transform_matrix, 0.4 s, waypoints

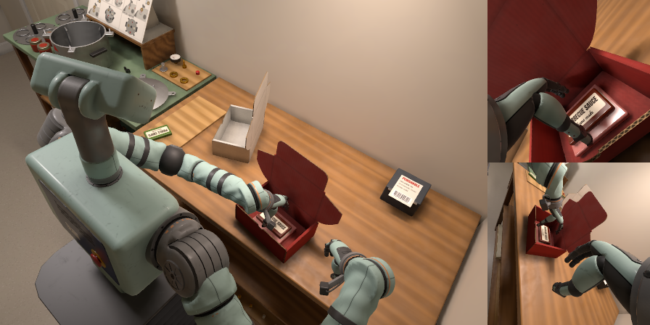R 297 -419 192, 6 6 -100, 72 69 9, 43, tips 12 11 104, 18 67 106, 3 67 105. L 391 -189 67, 2 -1 -100, -99 11 -2, 81, tips 12 10 104, 18 -88 104, 4 -89 105. Base. Camera -163 -492 1005, 52 42 -75, 65 -76 4
right matrix: -0.689 0.722 0.063 0.297 0.724 0.687 0.059 -0.419 0.000 0.086 -0.996 0.192; gripper: 0.043; thumb: 0.012 0.011 0.104; index: 0.018 0.067 0.106; middle: 0.003 0.067 0.105
left matrix: -0.112 -0.994 0.019 0.391 -0.994 0.112 -0.006 -0.189 0.004 -0.020 -1.000 0.067; gripper: 0.081; thumb: 0.012 0.010 0.104; index: 0.018 -0.088 0.104; middle: 0.004 -0.089 0.105
base: 0.000 0.000 0.000

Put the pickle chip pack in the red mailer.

right matrix: -0.689 0.722 0.063 0.297 0.724 0.687 0.058 -0.419 -0.001 0.086 -0.996 0.192; gripper: 0.044
left matrix: -0.008 -1.000 0.017 0.390 -1.000 0.008 -0.002 -0.134 0.002 -0.017 -1.000 0.116; thumb: 0.013 0.010 0.104
